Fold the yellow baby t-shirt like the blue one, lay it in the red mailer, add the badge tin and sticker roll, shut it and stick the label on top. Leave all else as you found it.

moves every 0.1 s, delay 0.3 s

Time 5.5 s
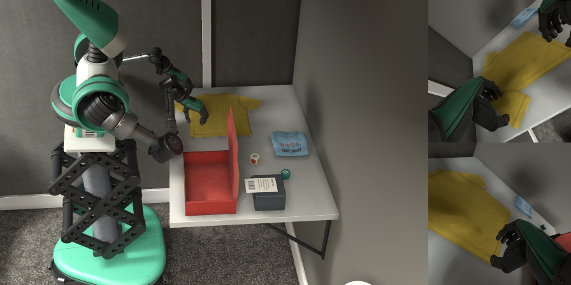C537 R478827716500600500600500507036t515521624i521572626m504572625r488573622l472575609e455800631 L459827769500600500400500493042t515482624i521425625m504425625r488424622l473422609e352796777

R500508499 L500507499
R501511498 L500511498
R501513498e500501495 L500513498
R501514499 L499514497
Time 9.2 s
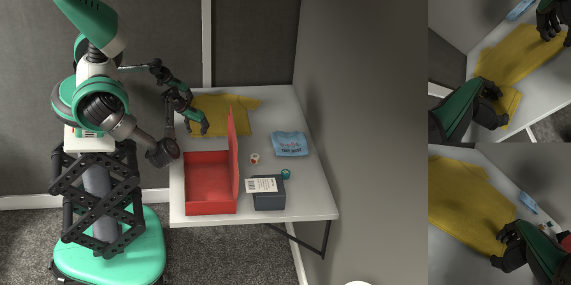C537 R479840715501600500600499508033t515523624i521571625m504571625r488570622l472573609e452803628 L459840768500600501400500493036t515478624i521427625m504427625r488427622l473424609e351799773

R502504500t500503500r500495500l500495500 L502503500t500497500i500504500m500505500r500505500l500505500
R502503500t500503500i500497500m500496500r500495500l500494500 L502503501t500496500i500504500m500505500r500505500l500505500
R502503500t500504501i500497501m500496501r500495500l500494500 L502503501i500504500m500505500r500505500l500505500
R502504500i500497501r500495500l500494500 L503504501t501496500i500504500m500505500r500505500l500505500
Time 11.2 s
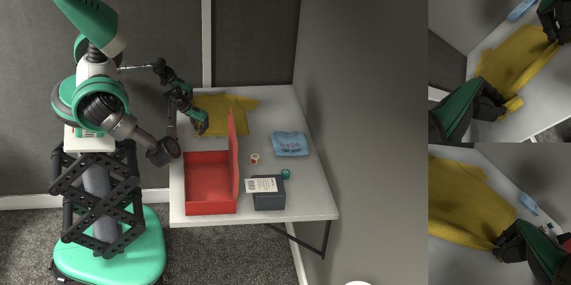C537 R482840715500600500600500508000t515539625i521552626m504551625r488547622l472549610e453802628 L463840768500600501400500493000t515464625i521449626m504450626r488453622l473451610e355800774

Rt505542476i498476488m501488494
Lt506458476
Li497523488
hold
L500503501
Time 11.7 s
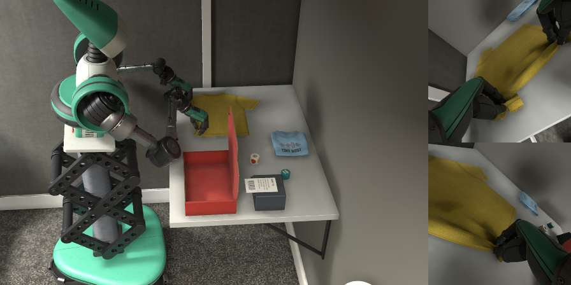C537 R482840715500600501600500508000t516540625i521552626m504550625r488547622l472549610e453802628 L463840768500600501400500493000t515460625i522448626m505450626r488453622l473451610e354800774

R501503499 L500501501499500501500
R501502499499501502500 L501499501499500502500
R501501499499501503500 L501497501500500503500m500514492
R501499500500500504500 L502494501500500503500
R502498500500500504500 L503490500500500504500
R502496499499500505500 L504488500500500504500
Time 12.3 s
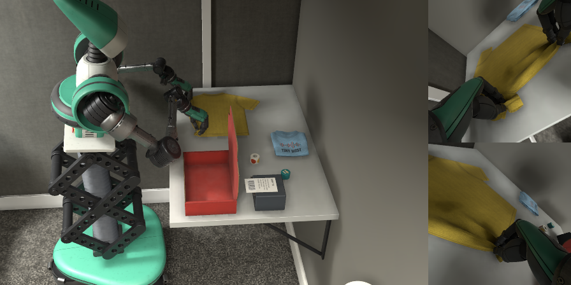C537 R482840715500600500600500508000t515540625i521553626m504550626r488547622l472549610e453802628 L463839768499600500400499493000t515460625i521447626m505450626r488453622l473451610e355800775

R502494500499500505500 L505487500500500505500
R503494500500500506500 L507486501500500505500
R503494500500500506500 L510485501499501506500
R504494500499500507500 L512486501499501506500
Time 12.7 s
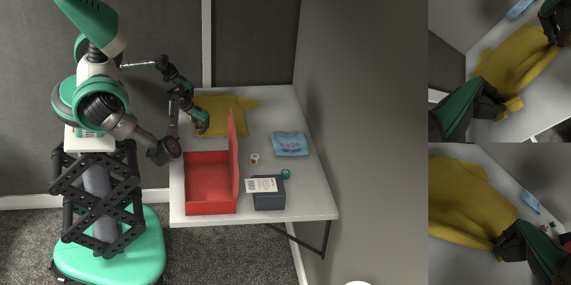C537 R483838715493600499599507507000t515541625i521553626m504550625r488547622l472549610e454801629 L464835768494600500400494493000t515460625i521447626m504450626r488454622l473451610e361799779

R504495500499500507500 L514487501499500506500
R504495500500500507500 L515488501500500506500
R504495500500500506500 L516489501500500506500
R505496500499500506500 L517491501500500506500
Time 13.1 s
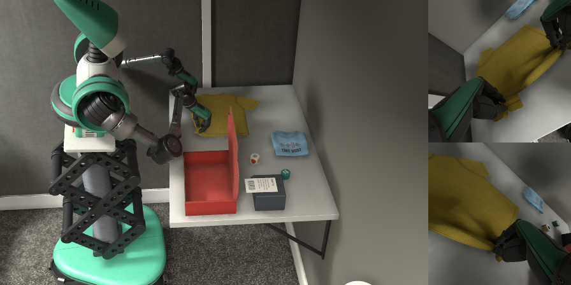C537 R484836715485599499599515507000t515541625i521553626m504550625r488547622l472549610e454801631 L467830769486599499401486493000t515460625i521447626m504450626r488454622l473451610e368798782

R506496500499500507500 L519492501500500506500
R506497500499500507500 L520494501500500506500
R505498501500501507500e506493504 L520495501499500505500
R505499501500500506500e508491502 L520497501499500505500
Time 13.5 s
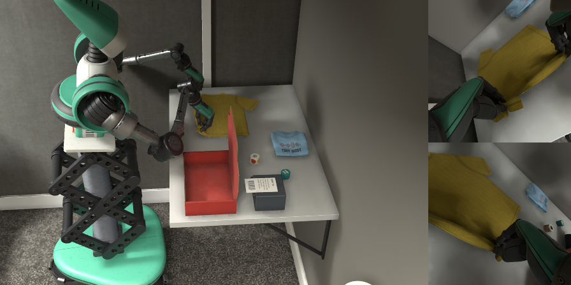C537 R485834715476597498597524507000t515541625i521553626m504550625r488547622l472549610e455799632 L473826769478597499403478493000t515460625i521447626m504450626r488454622l473451610e381797785

R506499500500500506500e508490502 L520498501500500506500
R506499500499500507500e507491503 L520500501500500506500
R505500500499500507500e507491503 L519502501500500506500
R505501500499500507500e506492503 L519504501500500505500
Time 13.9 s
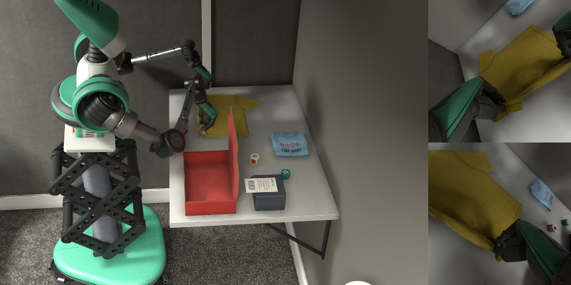C537 R487833716466594498594534507000t515541625i521553626m504550625r488547622l472549610e458796634 L482824770469595497405468493000t515460625i521447626m504450626r488454622l473451610e397796783

R505501500500500506500e505491503 L519504501500500505500
R505502500500501506500e505492503 L518506501500500505500
R504502500500501506500 L516508501500500506500
R504503500499500507500 L514510501500500506500
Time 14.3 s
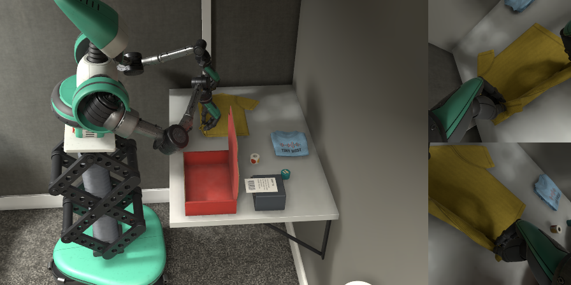C537 R489833716458590497590543507000t515541625i521553626m504550625r488547622l472549610e460793635 L489824770461592497408461493000t515459625i521447626m504450626r488454622l473451610e405795781

R504503500499500507500 L514510501500500505500
R504503500500500506500 L512511501500500505500
R503504500500500506500 L510512501500500505500
R502504500500500506500 L508511500500500505500
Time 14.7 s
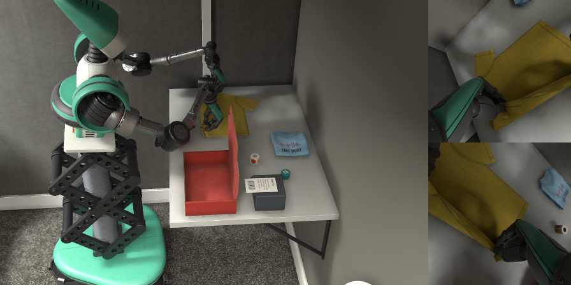C537 R490834716449586497586551506000t515541625i521553626m504550625r488547622l472549610e461790637 L495827771453588496412453494000t515459625i521447626m504450626r488454622l473451610e415793777

R501504500499500506500 L506511500500500505500
R502503500499500505500e503493504 L504509500500500504500
R501502500500500504500 L502508500500500503500
R501502499500500503500e504493500 L501507500500500503500
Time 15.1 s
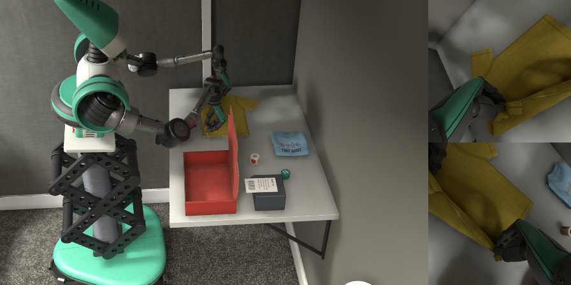C537 R491836716441581496580559506000t515541625i521553626m504550625r488547622l472549610e461789641 L500833771446584496416446494000t515459625i521447626m504450626r488454622l473451610e423791772

R500502499e503493500 L501506500
R501501500500500501500e503493501 L501504500500500501500
R500501500500500501500e502497501
hold
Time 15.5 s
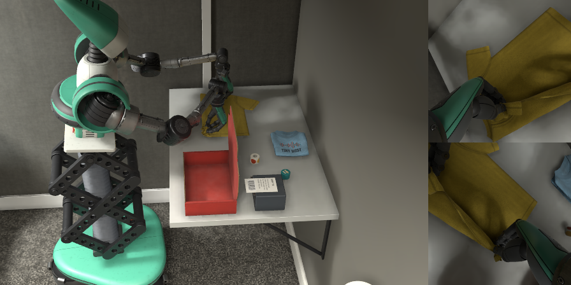C537 R492837716437577496577563505000t515541625i521553626m504550625r488547622l472549610e462787641 L500836771442581496419442494000t515459625i521447626m504450626r488454622l473451610e425791771

hold
hold
hold
hold
